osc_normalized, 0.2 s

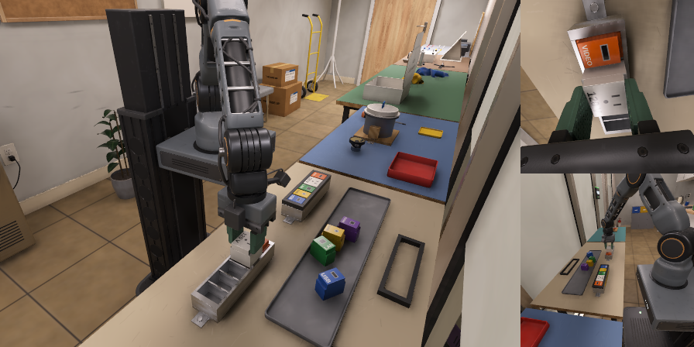R 353 -358 81, 0 -1 -100, 99 -11 0, 39. Base. Camera 567 -761 481, -37 79 -49, 90 44 2

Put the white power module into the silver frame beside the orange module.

[-0.002, 0.001, -0.034, 0.000, 0.000, 0.000, 0.30, 0.000, 0.000, 0.000]
